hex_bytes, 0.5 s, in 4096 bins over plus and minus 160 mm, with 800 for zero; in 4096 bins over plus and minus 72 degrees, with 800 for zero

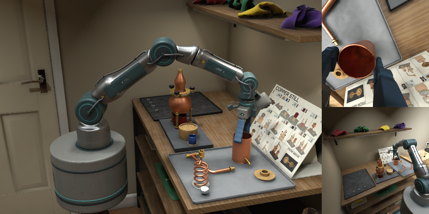R 362 719 1500, 2 100 1, 52 -1 85, 84. Base. Camera 825, -1 36 93, 100 2 0

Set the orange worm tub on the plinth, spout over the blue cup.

7F67FC7D0800800800333800800800
